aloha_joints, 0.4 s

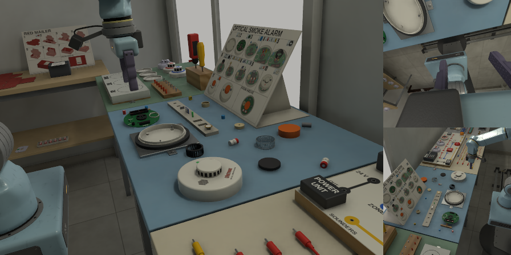R joints 4 -2 1 120 -21 74 -23, 387 -13 232, 0 0 -100, 0 -100 0, 72. Torso joints 439. Base. Camera 301 -716 384, 28 88 -38, 94 -33 -9
[0.066, -0.043, 0.025, 2.086, -0.360, 1.294, -0.403, 1.00, 0.439, 0.000, 0.000, 0.000]

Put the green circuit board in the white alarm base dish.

[0.040, -0.029, 0.050, 2.092, -0.358, 1.281, -0.381, 0.58, 0.439, 0.000, 0.000, 0.000]
